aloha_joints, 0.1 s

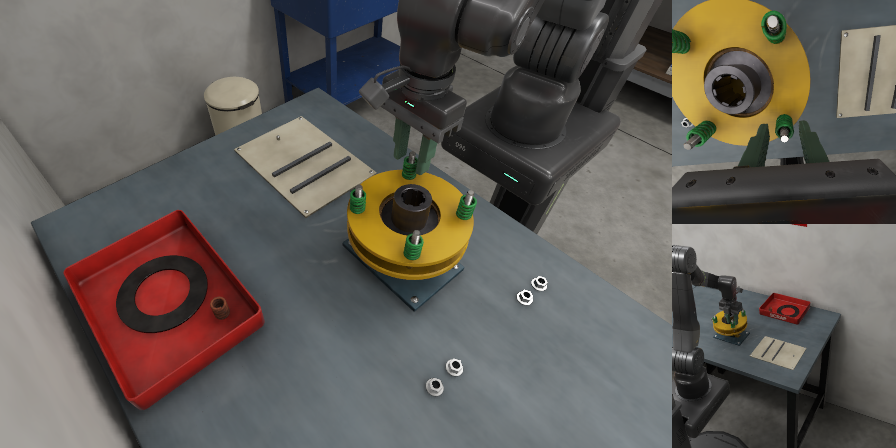R joints -10 21 104 0 54 11, 440 2 156, 0 0 -100, -1 -100 0, 36. Torso joints 493. Base. Camera 843 299 581, -41 -49 -77, -76 65 -1
[-0.179, 0.375, 1.824, -0.004, 0.943, 0.191, 0.33, 0.493, 0.000, 0.000, 0.000]

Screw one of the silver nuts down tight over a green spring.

[-0.188, 0.337, 1.782, -0.004, 1.024, 0.199, 0.28, 0.493, 0.000, 0.000, 0.000]
